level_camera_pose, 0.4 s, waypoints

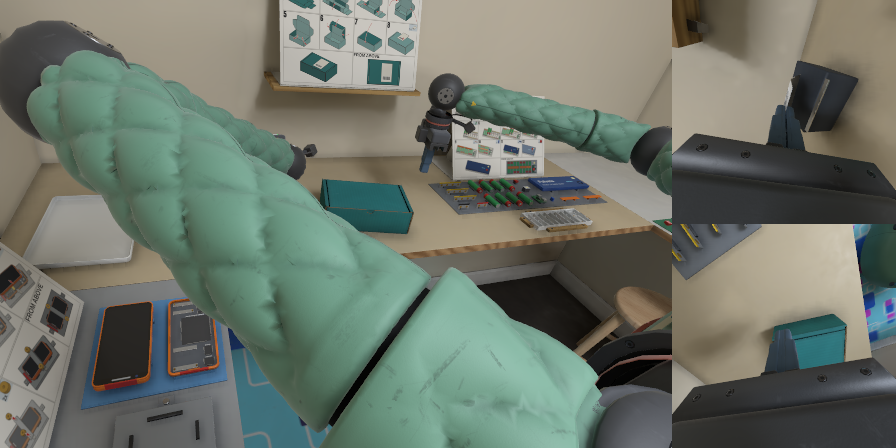R 308 451 1002, -1 100 -1, 9 -1 -100, 0. L -125 458 976, -32 34 88, 12 94 -32, 0. Base. Camera 600, 7 56 83, 99 -13 0
R577613500499600499509499400000 L469614494468534588512594468000 B500500500

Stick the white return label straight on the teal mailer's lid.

R577613501 L468611494469534588513594468000
